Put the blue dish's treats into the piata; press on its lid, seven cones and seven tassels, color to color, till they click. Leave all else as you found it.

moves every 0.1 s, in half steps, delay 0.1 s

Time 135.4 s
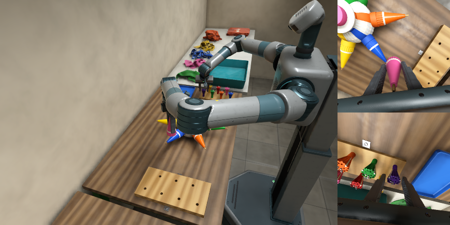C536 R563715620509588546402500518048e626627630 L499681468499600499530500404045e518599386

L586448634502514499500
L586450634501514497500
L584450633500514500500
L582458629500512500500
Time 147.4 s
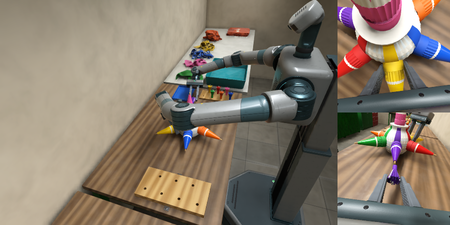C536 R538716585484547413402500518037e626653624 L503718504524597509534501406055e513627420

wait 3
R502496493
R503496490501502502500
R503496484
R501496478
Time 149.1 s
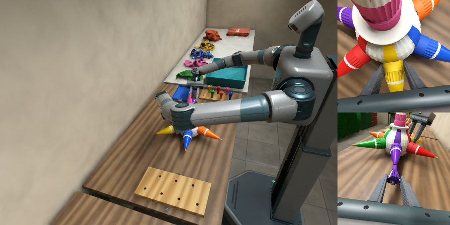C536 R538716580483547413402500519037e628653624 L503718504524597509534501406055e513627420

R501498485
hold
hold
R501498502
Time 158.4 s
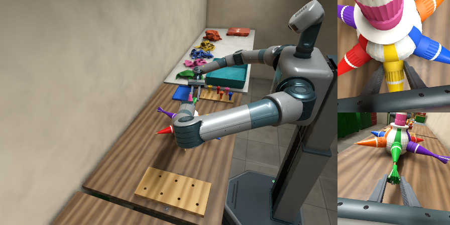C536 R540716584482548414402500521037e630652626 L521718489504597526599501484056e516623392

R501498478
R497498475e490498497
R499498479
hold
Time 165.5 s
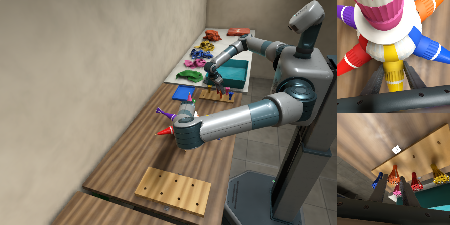C536 R597712607543588519458500591036e638625634 L522718488502597525599501488056e516623391

R462452495488482524500 L539498502500450500500
R426478489474468544500 L546498504499440498500
R397502481459456562500 L551498506499434498500
R378518477447448571500 L553498510499432498500
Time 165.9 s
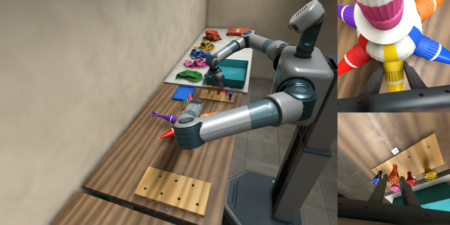C536 R591706606530594516450501587036e643622635 L527718489496597526599501511056e516625392

R374524472439446572500 L555498516501432497500e497540548
R379522473437446566500 L550498520502434499500e496538557
R385520472435450560500 L544498522502438499500
R392518474435452554500 L540498521501444497500
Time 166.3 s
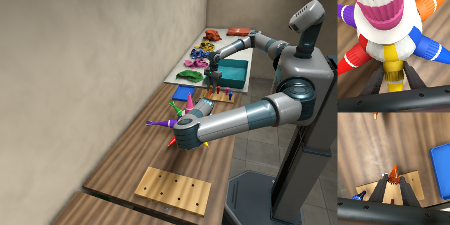C536 R569710601490598482423503564036e656625636 L537718492485597522585501553056e515634402

R397516474435456548500e470574488 L536498521501450497500
R405514475434458542500e441594479 L530498519501460497500
R415512472436460534500e416604469 L522498513502472499500
R423508471436462530500 L516498509502480499500
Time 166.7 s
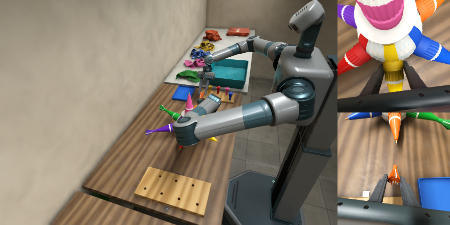C536 R553713597477579444409503541036e648637633 L542718496480597517567501574056e515638411

R429508458441466526500 L510498505502488499500
R435508441448470520500
R451508437460478513500
R470504447477486507500
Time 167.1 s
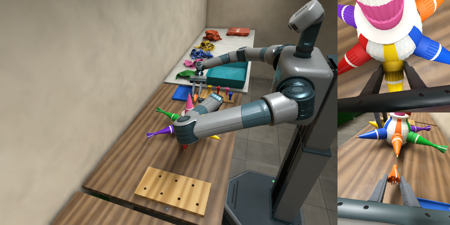C536 R541715590482553417402501522036e629652625 L543718497479597515562501579056e515640414

R486500467491494503500
hold
hold
hold
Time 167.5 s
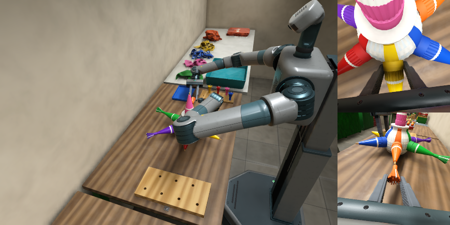C536 R538716585485547413402500517037e626655623 L543718497479597515562501579056e515640414

hold
hold
hold
R502496495
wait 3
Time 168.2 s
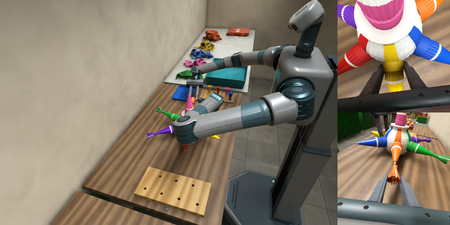C536 R538716585485547413402500517037e626655623 L543718497479597515562501579056e515640414

R504498494
R505500490501502502500
R505500485
R501498480
R498496477
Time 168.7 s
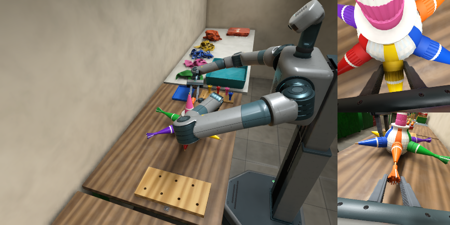C536 R539716584484547413402500518037e628655623 L543718497479597515562501579056e515640414

R497496474
R497498480
hold
R502498493
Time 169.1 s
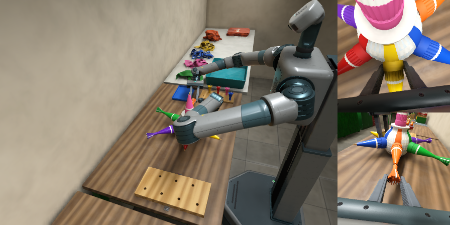C536 R538716580484547413402500518037e628655623 L543718497479597515562501579056e515640414

hold
hold
hold
R501498491
R500498487500500500507
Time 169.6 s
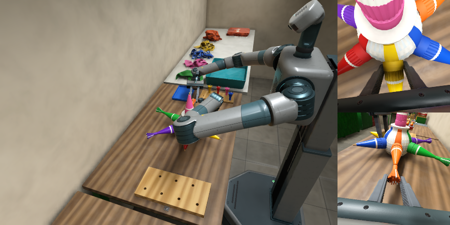C536 R538716580483547413402499518037e628655623 L543718497479597515562501579056e515640414

R500498487
R500498496
R507500523
R516502548
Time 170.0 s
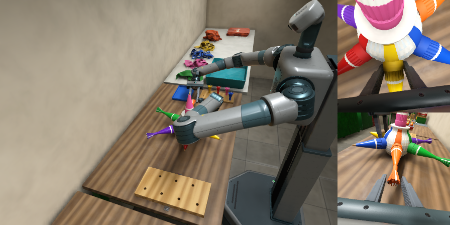C536 R538716580484547413402500518044e628656623 L543718497479597515562501579056e515640414

R536502540
R552500513
R545498483
R526496471
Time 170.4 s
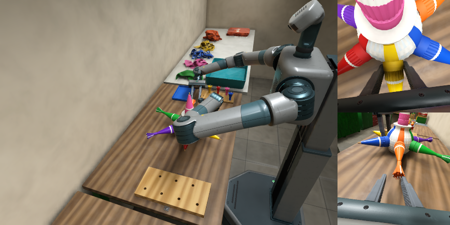C536 R543717584484547413402500518044e631655624 L543718497479597515562501579056e515640414

R506496466e501494504
R498496465e492496501
R494496462e489500498
R494496455e487506494
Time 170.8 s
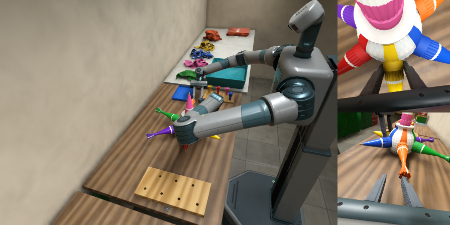C536 R545717580483547414402500520044e635654626 L543718496479597515560501580056e515640413

Re487508494 L503498501502504499500
R499498475
R504498499
R510498520
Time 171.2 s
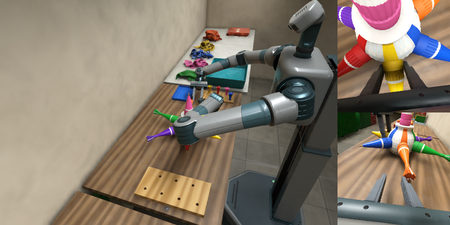C536 R544717579482548414402500521044e636654626 L543718496479597514559501580055e515640413

R508498522
R507498519500496500500
hold
hold
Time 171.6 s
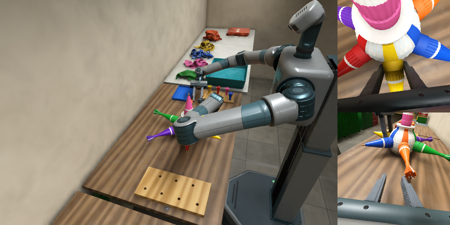C536 R545717582484547413402500518044e634654626 L543718496479597514560501580055e515640413

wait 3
R500498500
hold
R500498500
hold
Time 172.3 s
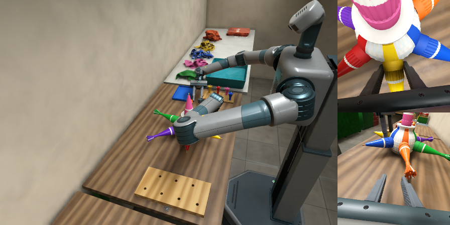C536 R545717582484547413402500518044e634654626 L543718496479597515560501580055e515640414

R502498499
hold
hold
L502498499500500500500
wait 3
L501498497500500500500
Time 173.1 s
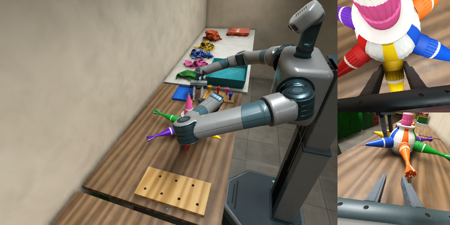C536 R545717582484547413402500518044e634654626 L543718496479597514559501580055e515640414

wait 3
R509490514510504498500 L501498497500500500516
R519482529519508495509 L501496497
R540478538537518490500 L504486499502504499500
R560480540550528486500 L506472500502506499500
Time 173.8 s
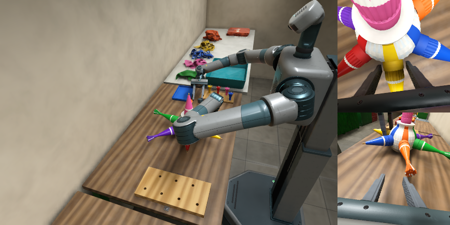C536 R548715586482555419402501522053e640649629 L543718496479597515560501580071e515640414

R575480534559538480500 L505458496503506501500
R583482527562542477500 L505442492501508502500
R587482521562546473500 L501432487500510500500e491448486
R590482518561546469500 L486434473500528500500e490422457
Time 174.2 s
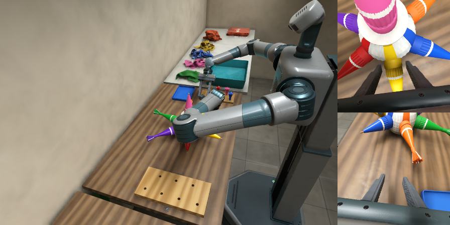C536 R559713591476579444409501541053e654637634 L544711496480597516563500578071e515637413

R594482516559548463500 L465444458500554500500e496414410
R596482518556548462500 L448456447500576500500e506418378
R592482517551546460500 L437472451500584500500e514438377
R587482517547544459500 L430484460502586499500e519452397
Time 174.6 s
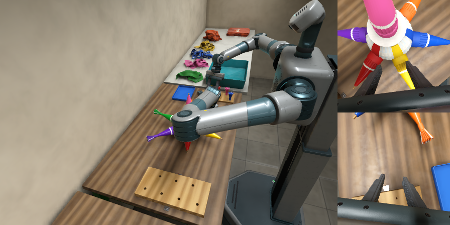C536 R576710594486597482425501566053e663626636 L537702488487597522587500550071e515621396

R583482516542540459500 L427492470500586500500
R585482515537540456500 L425494481500588500500
R586480513534538453500 L423496493500588500500
R591480509533538451500 L422498501502590499500
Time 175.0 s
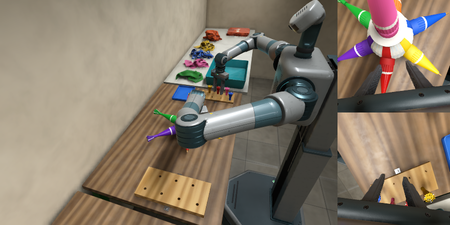C536 R588708597504600503440500580053e659626636 L526701485498597525600500509071e517617386

R590486507529536451500 L421498510502592499500
R588502508524534455500 L421498523503594501500
R586516508519530459500 L423498535501596502500
R578528509515524467495 L426498549501600502500e481534592
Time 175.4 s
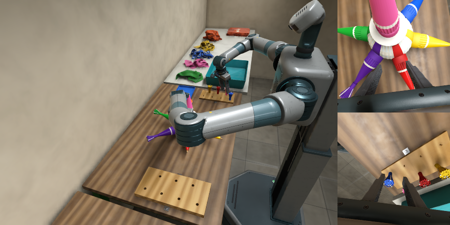C536 R604707599534593515460500592053e650629635 L511701488513597522588499452071e516617391

R560534507509514478500e492516496 L434498563501608502500e478540625
R543536505 L439500576503614501500e484538651
R527530505 L453500590503620501500e490524681
R518524502 L466500602501624502500
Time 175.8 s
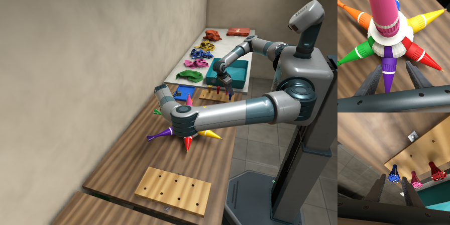C536 R612713600544588516466500594048e651631635 L500701499524596511543500410071e513622413

R509514501 L489502613501630502500
R504506500 L510506618501638502500
L528510609501628502500
L535510589501608502500
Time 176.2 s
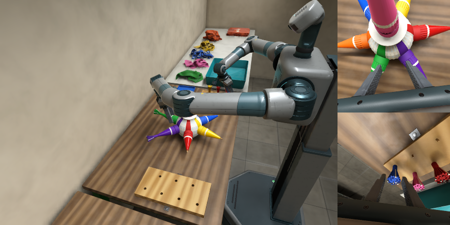C536 R613715601544588516465500594048e651631635 L499702519526596492470501405071e517624446

L530506557499576503500
L517504528
L507500508501518502500
hold
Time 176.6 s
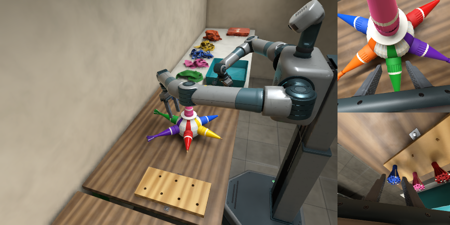C536 R613715600544588516465500594048e651631635 L503703526521596484441500419071e521624459

R501498497
L502498499
R504498499500502500495
hold
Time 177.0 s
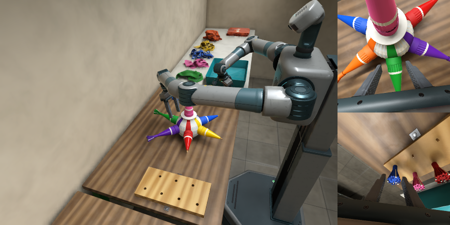C536 R613715600544588516465500594048e651631635 L503703526521596484440500420071e521624459

R501498497500500500495
hold
R499492498500500500495 L502502495
R501470497 L502512495
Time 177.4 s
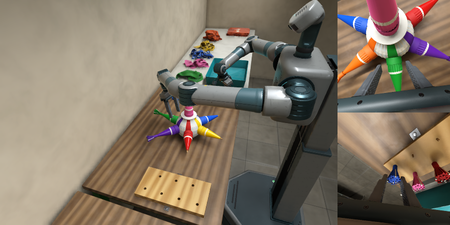C536 R613715600544588516466500594037e651631635 L503703526521596484440500420071e522624459

R499448498 L506524493
R497440497501498502500 L507542491
R489446498498494507500 L509554490
R468456499494486517508 L509558490
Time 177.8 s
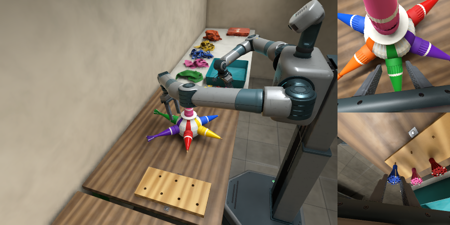C536 R612707600543589516465500594036e653628635 L504710526521596484440500420071e522628458

R444468499487480528500 L509552490
R425484500482472539500 L508538493
R412498499478468544500 L506524493
R408508498475466548500
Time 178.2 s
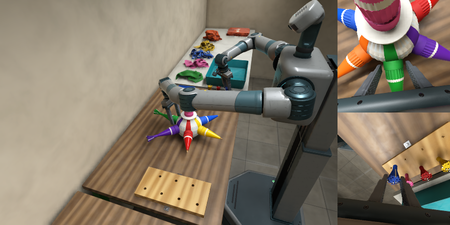C536 R602704601524596512452501588037e657625636 L505717525521596484440500420071e522632458

R404510495471464547500 L503504497501500502494
R406510494468464546500 L501500497
R407510492465464545500 L501498497500500500494
R407508492465464543500
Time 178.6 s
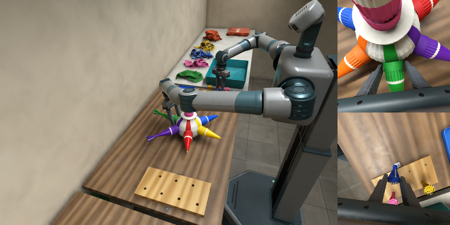C536 R586706600498600496435501576037e664625636 L505718524521597484440500420060e522633458

R409506491462464540500 L501498497500500500494
R409506491459464539500
R411504490458466537500e485514499 L500498496500498500494
R413504490458466535500e468518499 L499498492500492500500
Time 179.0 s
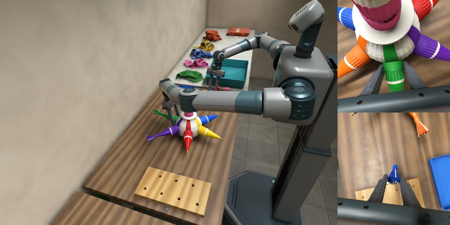C536 R571708599480594471420502560037e666626636 L505718525521597484440500420055e522633458

R414502492456466531500e450532497 L497498486500484500500
R416500491454466530500e436546494 L492498478500470500500
R417500488453466528500e415558489 L489498470500458500500
R420502485451466524500 L487498460500446500500
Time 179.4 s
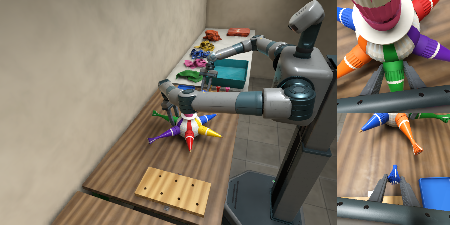C536 R557708597475579444410502543037e657632635 L503718522523597487452500412055e520633453

R420504481451466523500 L488498455500440500500
R426510472454468519500 L490498450500436500500
R434516465457472516500 L494498449500436500500
R446524458466478513500 L498498448500436500500e481496415
